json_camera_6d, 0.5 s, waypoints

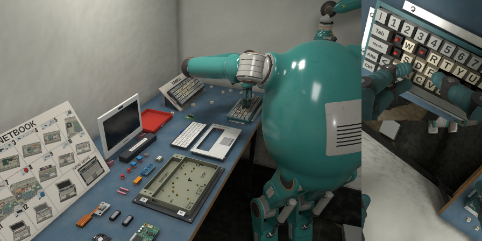R 660 -284 1483, 2 89 46, -97 13 -21, 126, tips 0 -75 146, 12 74 147, -12 74 147. L 323 -77 1553, -1 95 31, 8 -31 95, 23, tips 0 21 146, 12 -20 147, -12 -19 146. Base. Camera 710, -2 -89 -46
{"right": {"position": [0.660, -0.284, 1.483], "rotation": [0.247, 0.447, -0.860, -0.969, 0.128, -0.211], "gripper": 0.126, "thumb": [0.000, -0.075, 0.146], "index": [0.012, 0.074, 0.147], "middle": [-0.012, 0.074, 0.147]}, "left": {"position": [0.323, -0.077, 1.553], "rotation": [-0.997, -0.036, 0.073, 0.080, -0.307, 0.948], "gripper": 0.023, "thumb": [0.000, 0.021, 0.146], "index": [0.012, -0.020, 0.147], "middle": [-0.012, -0.019, 0.146]}, "base": [0.000, 0.000, 0.000]}

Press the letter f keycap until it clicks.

{"right": {"position": [0.660, -0.285, 1.482], "rotation": [0.247, 0.447, -0.860, -0.969, 0.129, -0.212], "gripper": 0.126, "thumb": [0.000, -0.075, 0.146], "index": [0.012, 0.074, 0.147], "middle": [-0.012, 0.074, 0.147]}, "left": {"position": [0.321, -0.058, 1.552], "rotation": [-0.997, -0.037, 0.070, 0.078, -0.322, 0.944], "gripper": 0.024, "thumb": [0.000, 0.020, 0.146], "index": [0.012, -0.021, 0.147], "middle": [-0.012, -0.019, 0.147]}, "base": [0.000, 0.000, 0.000]}
